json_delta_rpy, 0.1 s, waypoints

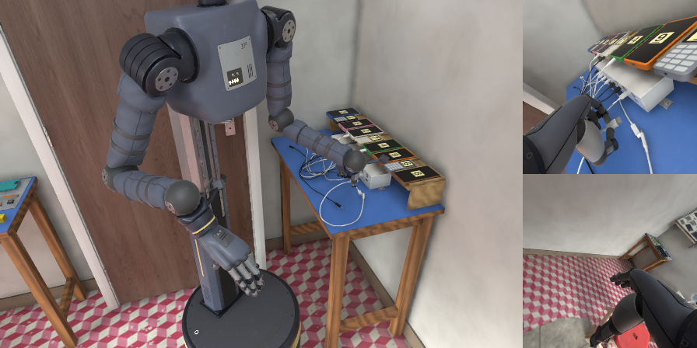R 340 -300 209, 0 0 -100, 99 17 0, 96, tips 15 -12 123, 21 106 124, 4 106 125, -13 107 122, -28 104 102. L 294 389 52, 0 17 -98, 65 -75 -13, 1, tips 18 -36 106, 19 -59 108, 6 -45 63, -10 -43 56, -22 -41 51. Base. Camera 752 -672 830, -55 64 -54, 78 62 -5

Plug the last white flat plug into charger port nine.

{"right": {"position": {"x": -0.3, "y": 0.3, "z": 0.3}, "rotation": {"roll": 0.1, "pitch": -0.2, "yaw": -0.1}, "thumb": {"thumb_x": 0.0, "thumb_y": 0.1, "thumb_z": 0.0}, "index": {"index_x": 0.0, "index_y": -0.1, "index_z": 0.0}, "middle": {"middle_x": 0.0, "middle_y": -0.1, "middle_z": 0.0}, "ring": {"ring_x": 0.0, "ring_y": -0.1, "ring_z": 0.0}, "little": {"little_x": 0.0, "little_y": -0.1, "little_z": 0.0}}, "left": {"position": {"x": -4.2, "y": 16.2, "z": -10.8}, "rotation": {"roll": 0.4, "pitch": 0.4, "yaw": 5.1}, "grip": 0.00, "thumb": {"thumb_x": 1.9, "thumb_y": -13.5, "thumb_z": -7.0}, "index": {"index_x": 2.8, "index_y": 15.9, "index_z": -10.9}, "middle": {"middle_x": 0.0, "middle_y": 0.0, "middle_z": -0.1}, "ring": {"ring_x": -0.2, "ring_y": 0.5, "ring_z": -0.4}, "little": {"little_x": 0.7, "little_y": 0.8, "little_z": 0.7}}, "base": {"forward": 0.1, "left": 0.0, "turn_left": 0.0}}
